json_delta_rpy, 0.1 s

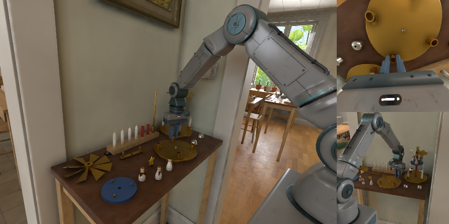R 615 -48 39, 0 0 -100, 18 98 0, 17. Base. Camera 103 500 369, 69 -67 -27, -67 -73 9

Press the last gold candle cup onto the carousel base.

{"arm": {"position": {"x": -0.1, "y": 0.3, "z": -6.3}, "grip": 0.00}}
